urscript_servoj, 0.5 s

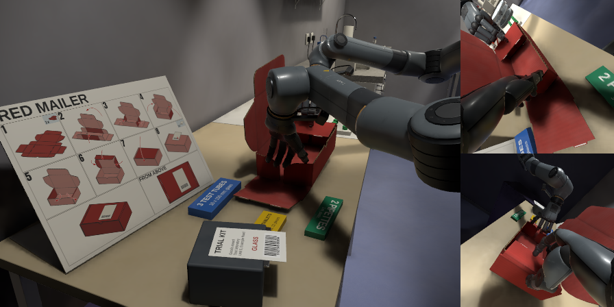R joints 34 53 -27 101 99 -73 -50, 556 -157 114, 1 16 -99, 10 98 17, 26, tips 17 15 123, 26 72 125, 6 43 75, -13 40 66. L joints 44 49 -49 105 69 -69 -36, 573 119 63, 18 24 -95, -8 97 23, 0, tips 67 -95 80, 27 -81 104, 6 -85 111, -16 -79 106. Torso joints 689. Base. Camera 354 867 404, 39 -85 -36, -91 -41 -1
servoj([0.5865, 0.9256, -0.4679, 1.7548, 1.7203, -1.2715, -0.8703]) # right
rq_move(186) # right
set_thumb([0.017, 0.015, 0.123]) # right
set_index([0.026, 0.072, 0.125]) # right
set_middle([0.006, 0.043, 0.075]) # right
set_ring([-0.013, 0.040, 0.066]) # right
servoj([0.7664, 0.8592, -0.8503, 1.8253, 1.2118, -1.2093, -0.6347]) # left
rq_move(255) # left
set_thumb([0.067, -0.095, 0.080]) # left
set_index([0.027, -0.081, 0.104]) # left
set_middle([0.006, -0.085, 0.111]) # left
set_ring([-0.016, -0.079, 0.106]) # left
set_torso([0.689])
set_base([0.000, 0.000, 0.0000])

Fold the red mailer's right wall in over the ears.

servoj([0.5840, 0.9254, -0.4521, 1.7206, 1.7483, -1.2899, -0.9130]) # right
rq_move(170) # right
set_thumb([0.017, 0.013, 0.123]) # right
set_index([0.026, 0.079, 0.125]) # right
servoj([0.7817, 0.8351, -0.8759, 1.7984, 1.1964, -1.2212, -0.6316]) # left
set_index([0.027, -0.083, 0.105]) # left
set_middle([0.006, -0.088, 0.112]) # left
set_base([0.000, 0.000, -0.0003])
